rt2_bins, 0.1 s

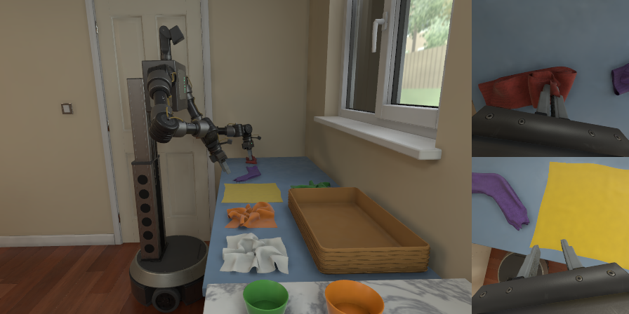R 388 -300 897, 40 16 -90, 39 -92 0, 42. L 549 243 832, 17 -12 -98, -35 -93 5, 5. Base. Camera 431 -1753 1299, 1 98 -22, 100 -1 -2

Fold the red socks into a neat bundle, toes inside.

0 128 128 128 128 128 128 159 126 125 128 130 127 125 245 128 128 128
